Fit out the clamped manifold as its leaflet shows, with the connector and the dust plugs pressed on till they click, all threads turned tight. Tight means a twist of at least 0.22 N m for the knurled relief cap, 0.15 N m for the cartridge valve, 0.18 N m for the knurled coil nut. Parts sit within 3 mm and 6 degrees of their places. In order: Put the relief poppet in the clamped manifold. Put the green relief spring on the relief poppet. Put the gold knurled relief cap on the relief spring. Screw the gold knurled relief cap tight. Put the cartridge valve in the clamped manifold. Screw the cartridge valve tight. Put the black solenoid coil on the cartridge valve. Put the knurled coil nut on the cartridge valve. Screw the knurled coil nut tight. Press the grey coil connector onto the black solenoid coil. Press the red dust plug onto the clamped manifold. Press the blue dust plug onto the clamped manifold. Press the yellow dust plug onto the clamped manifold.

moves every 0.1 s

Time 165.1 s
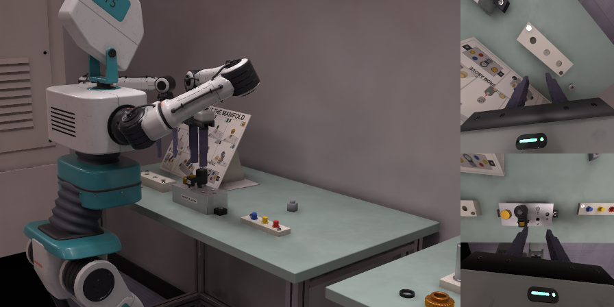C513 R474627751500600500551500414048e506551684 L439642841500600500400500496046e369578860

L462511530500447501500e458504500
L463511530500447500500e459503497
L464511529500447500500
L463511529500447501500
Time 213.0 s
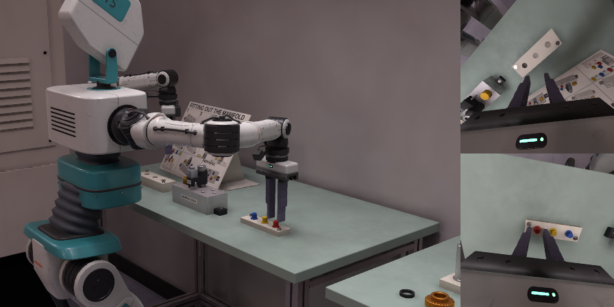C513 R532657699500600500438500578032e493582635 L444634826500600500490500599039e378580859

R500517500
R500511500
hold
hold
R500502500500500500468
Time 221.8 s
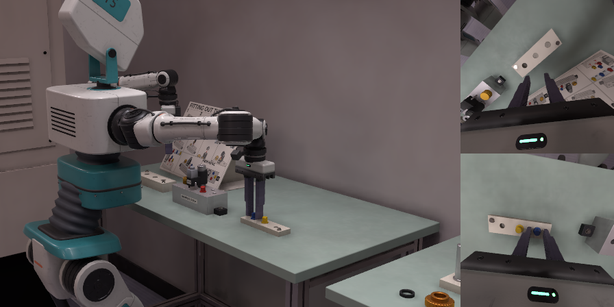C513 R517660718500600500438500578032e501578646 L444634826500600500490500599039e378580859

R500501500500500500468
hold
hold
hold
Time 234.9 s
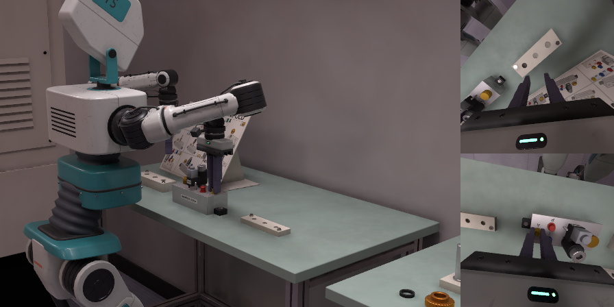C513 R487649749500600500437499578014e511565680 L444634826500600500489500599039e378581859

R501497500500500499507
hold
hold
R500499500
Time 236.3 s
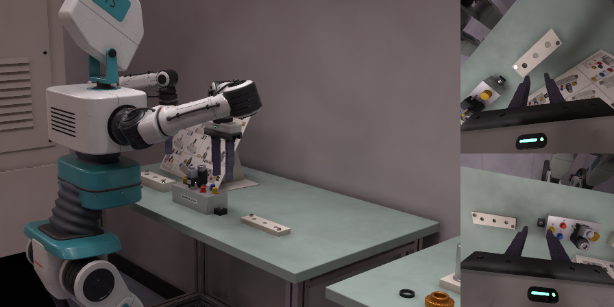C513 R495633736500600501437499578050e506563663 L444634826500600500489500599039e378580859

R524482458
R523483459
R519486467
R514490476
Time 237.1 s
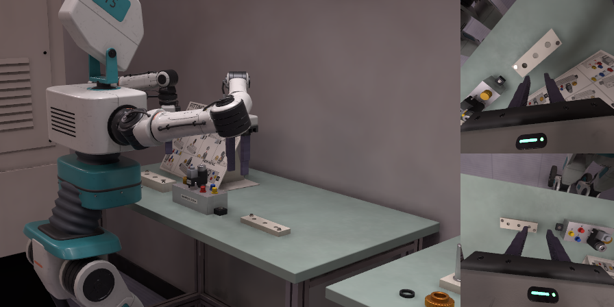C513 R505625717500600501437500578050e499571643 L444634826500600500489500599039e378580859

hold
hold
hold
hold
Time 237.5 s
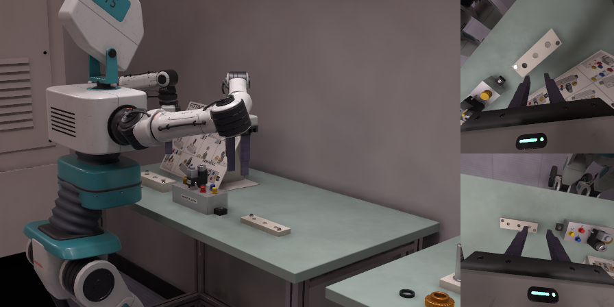C513 R505625717500600500437500578050e499571643 L444634826500600500489500599039e378580859

hold
hold
hold
hold
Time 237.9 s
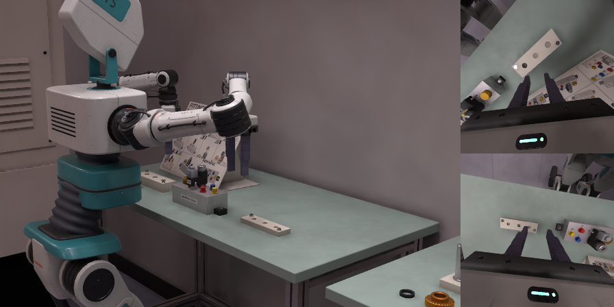C513 R505625717500600500437500578050e499571643 L444634826500600500490500599039e378580859

done
